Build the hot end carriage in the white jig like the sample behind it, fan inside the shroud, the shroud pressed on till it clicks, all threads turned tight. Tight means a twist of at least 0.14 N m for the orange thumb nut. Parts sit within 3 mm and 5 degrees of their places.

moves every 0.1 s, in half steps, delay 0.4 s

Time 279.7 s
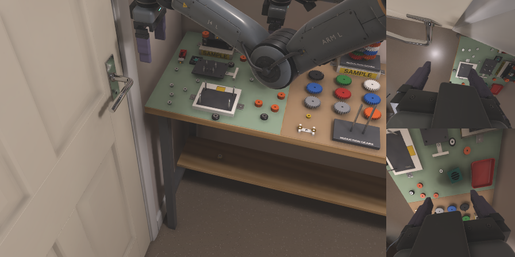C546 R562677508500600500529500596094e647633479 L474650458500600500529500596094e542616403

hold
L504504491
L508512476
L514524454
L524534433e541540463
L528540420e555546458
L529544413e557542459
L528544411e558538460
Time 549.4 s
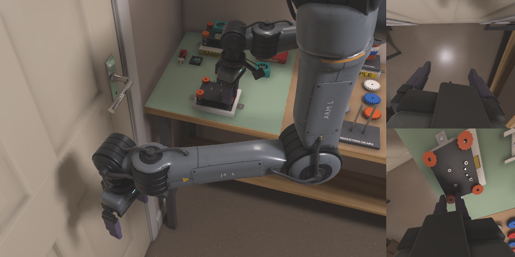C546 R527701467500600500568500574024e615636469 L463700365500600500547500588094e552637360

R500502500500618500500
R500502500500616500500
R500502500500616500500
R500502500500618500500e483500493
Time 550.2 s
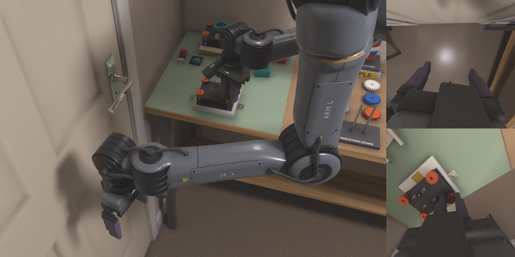C546 R527701467500600500557500418024e607637467 L463700365500600500547500588094e552637360

R500500500500576500500
R500500500500544500500
hold
hold
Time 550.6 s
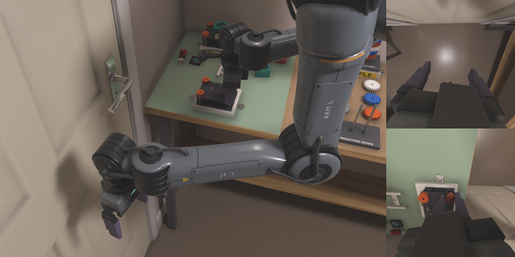C546 R527701467500600500484500401024e607637467 L463700365500600500547500588094e552637360

R498500501500500500510
hold
hold
hold
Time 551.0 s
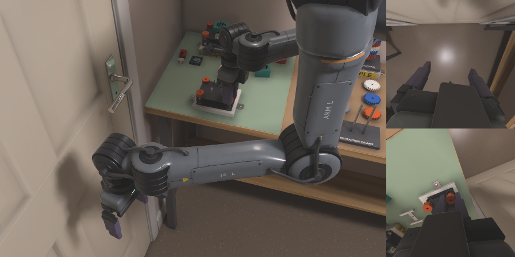C546 R527702467500600500450500413023e605637466 L463700365500600500547500588094e552637360

R500498500
R500482500e504498538
R497466504500496500496e506498567
R493464517500474500500
R487468523499446498500
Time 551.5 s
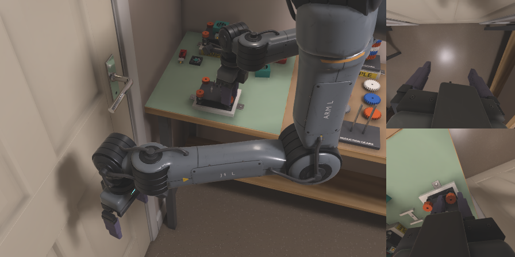C546 R527701467500600500450500413034e605637466 L463700365500600500547500588094e552637360

R482478530499422498500
R477488537500408500500
R476498540498402501500
R474504545498402501500
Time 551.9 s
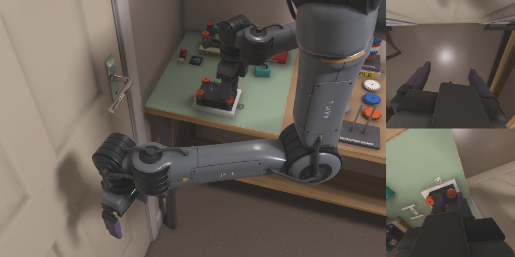C546 R526695469500600500463500407034e605636479 L463700365500600500547500588094e552637360

R474506545500402500500
R473506543501402502500
R473506543501400502500
R475506543500400500500
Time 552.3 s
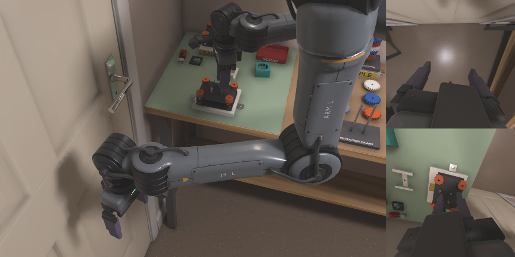C546 R521693477501600500532499405030e605637475 L463700365500600500547500588094e552637360

R473506543500402500500
R473506543500402500500
R475506543500402500500
R475504543498402501500
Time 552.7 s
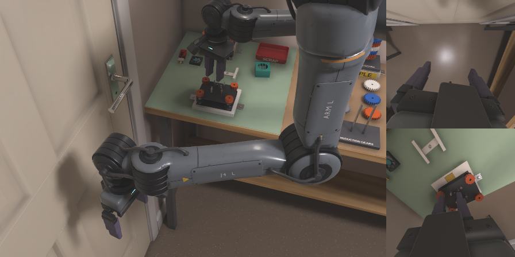C546 R516694486500600500583500445030e602637472 L463700365500600500547500588094e552637360

R475504543498402501500
R475506543501400502500
R475506543501400502500
R475506543500402500500
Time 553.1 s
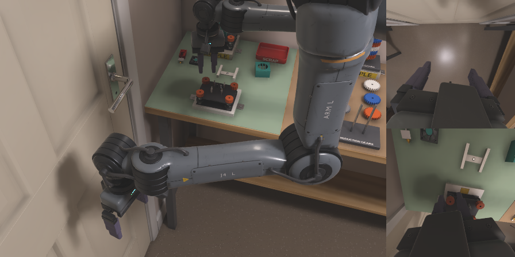C546 R509696497501600500596499526030e594637470 L463700365500600500547500588094e552637360

R473506543500402500500
R473506543500402500500
R473504543500402500500
R473504543500402500500
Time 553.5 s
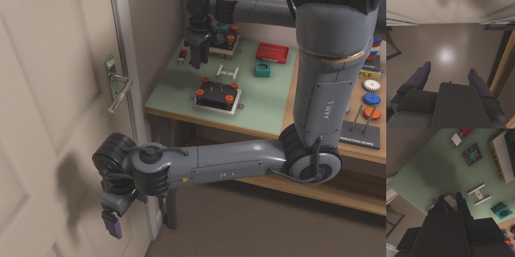C546 R504697506500600500552500586030e586636474 L463700365500600500547500588094e552637360

R473506548500402500500
R472508551500402500500e456466575
R471510547500402500500
R475512543500404500500
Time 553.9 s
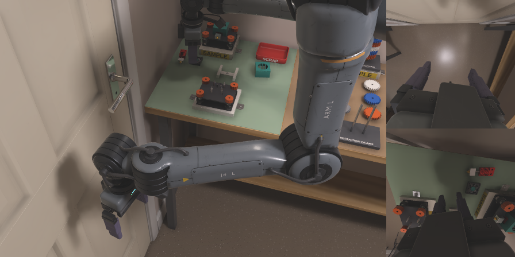C546 R498698515500600500488500599030e580633481 L463700365500600500547500588094e552637360

R483512532498416501500
R489512522498432501500
R491516514500458500500
R495516507500482500500
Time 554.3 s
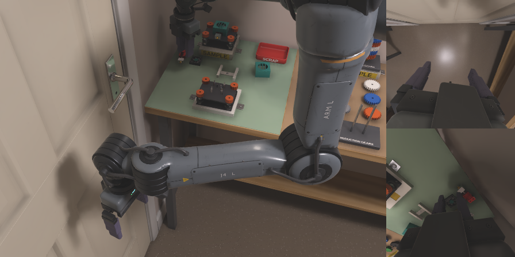C546 R491700526501600500418500557030e568623501 L463700365500600500547500588094e552637360

R497510504501494502500
hold
R499500498500500500500
R499500498
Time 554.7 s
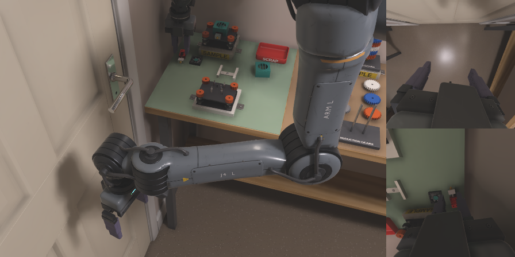C546 R489704531501600500401501517030e563618507 L463700365500600500547500588094e552637360

hold
R500502500
R500512500
R500522500
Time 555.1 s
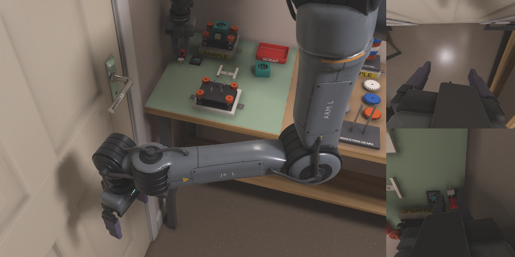C546 R489704531500600500401500515030e563618507 L463700365500600500547500588094e552637360

R500530500
R498532501
R500526500
R501516502
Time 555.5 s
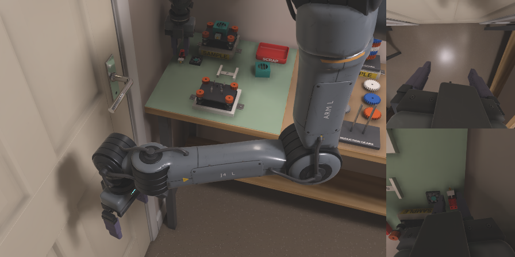C546 R489706531500600500401500515030e563617507 L463700365500600500547500588094e552637360

R501506502
hold
hold
R500500500500500500479
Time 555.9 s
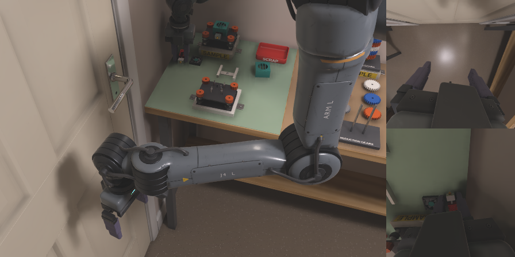C546 R489712531500600500401500515030e560616507 L463700365500600500547500588094e552637360

hold
hold
hold
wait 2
R500498500
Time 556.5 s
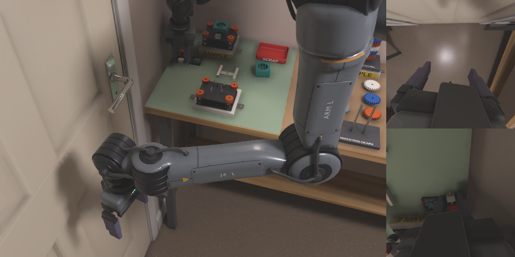C546 R489713531500600500401500515030e560616507 L463700365500600500547500588094e552637360

R501482497
R503464492
R513450468
R526444441498504501500
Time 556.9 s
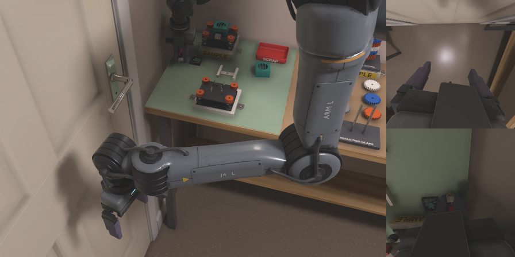C546 R489713531500600500401500515019e560616507 L463700365500600500547500588094e552637360

R538458421499506498500
R543474410499506498500e544550425
R543484401499506498500e545548409
R546488399499508498500e544542395
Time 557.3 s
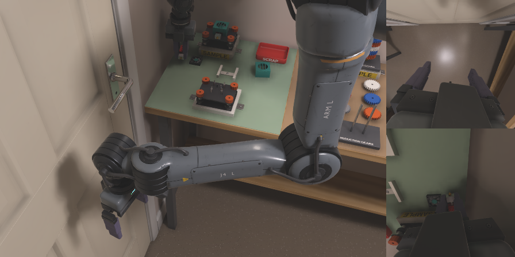C546 R491704526500600500401500516019e568622503 L463700365500600500547500588094e552637360

R545486402500508500500e546534394
R545486402500508500500e553526398
R544486403499506498500e555516410
R542486403499506498500e551508426
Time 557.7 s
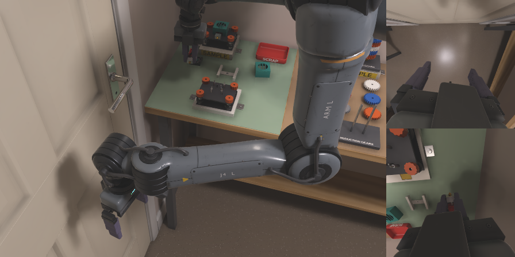C546 R500698506500600500402500521019e578632484 L463700365500600500547500588094e552637360

R539490414500506500500e545504447
R533494429500504500500e539502466
R521502450
R512508471499502498500
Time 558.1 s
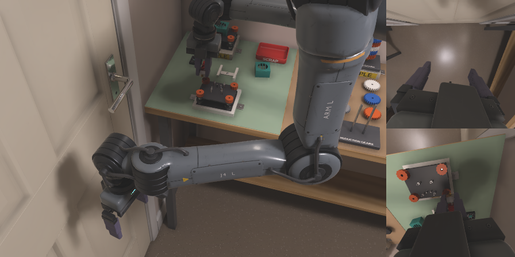C546 R510695485500600500403500526019e590636465 L463700365500600500547500588094e552637360

R505506488
R503502496498502501500
R500500500
R500500500500500500500
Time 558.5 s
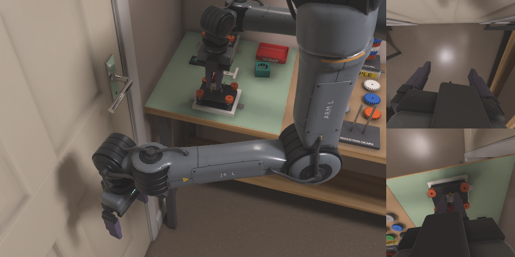C546 R516694472500600501404500529019e596637461 L463700364500600500547500588094e552637360

hold
R498502501500502500500
R499506503
R499514503500502500500
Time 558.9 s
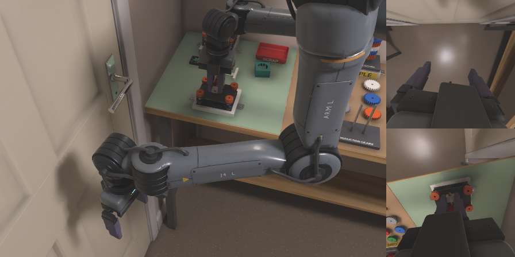C546 R516694470500600500405500530019e597637461 L463700365500600500547500588094e552637360

R500520500
R500518500
R500516500
R500514500
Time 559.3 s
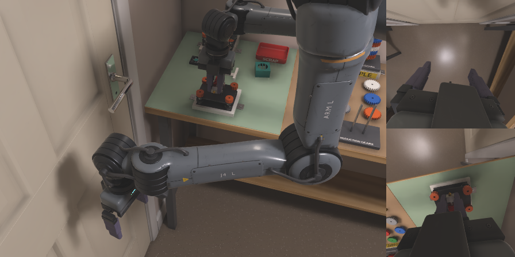C546 R516696470500600500405500531019e597637463 L463700365500600500547500588094e552637360

R501512502
R500510500
R500508500
hold
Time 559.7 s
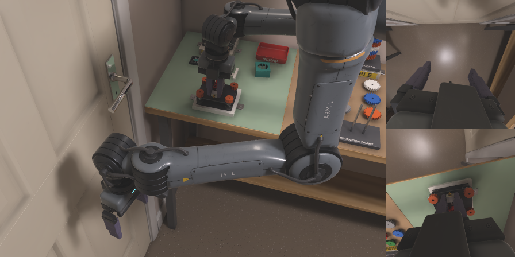C546 R516700470500600500405500531019e598637469 L463700365500600500547500588094e552637360

hold
R500502500500500500510
hold
hold
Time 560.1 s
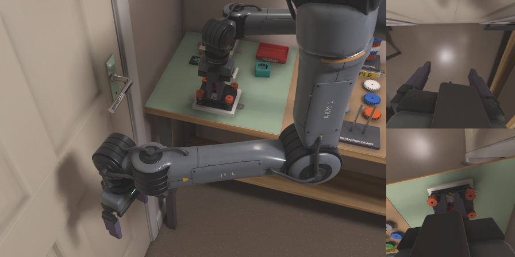C546 R516701471500600500405500531019e598637471 L463700365500600500547500588094e552637360

hold
hold
hold
R500496500
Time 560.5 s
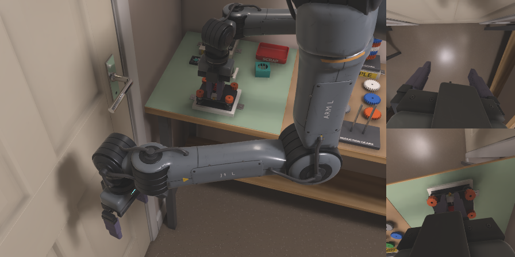C546 R516701471500600500405500531019e598637471 L463700365500600500547500588094e552637360

R500484500
R497466499
R495440507
R495426521500500500525
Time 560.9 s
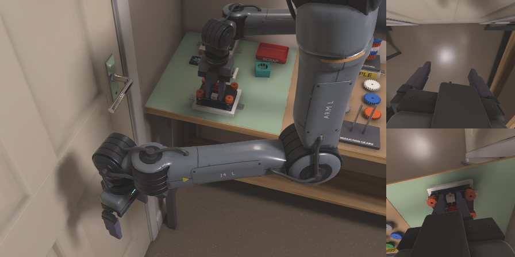C546 R516702471500600500405500531029e598637471 L463700365500600500547500588094e552637360

R492444549e478492449
R486472577e480498504
R479500594502498499500e476504540
R477518593
